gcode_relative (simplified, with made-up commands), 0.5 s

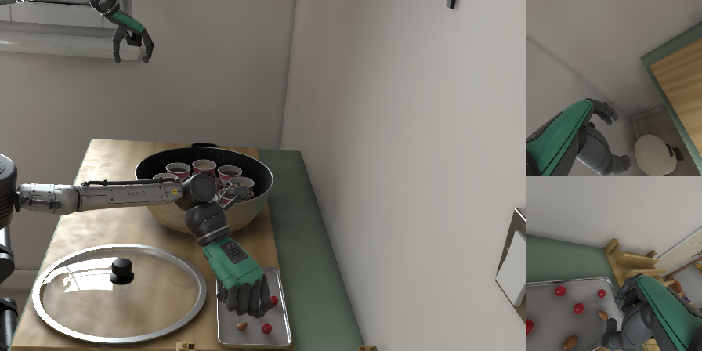R 507 -572 50, 2 -5 -100, 48 -87 5, 15, tips 17 24 106, 18 66 107, 6 44 74, -10 40 65, -22 39 59. L 505 415 214, 0 0 -100, -100 1 0, 62, tips 15 -8 125, 24 -86 126, 7 -85 125, -10 -41 66, -21 -39 59. Base. Camera 147 -1441 744, 36 83 -42, 93 -35 9

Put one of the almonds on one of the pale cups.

T1 G91 G1 X0.0 Y0.0 Z0.0 A0.0 B0.0 C0.0 S13.7
T1 M100 (thumb) 0.7 4.3 -0.1
T1 M100 (index) -0.3 1.9 0.5
T1 M100 (middle) -0.2 -0.1 0.2
T1 M100 (ring) -0.4 -0.3 0.3
T2 G91 G1 X0.0 Y0.0 Z0.0 A0.0 B0.0 C0.0 S61.8
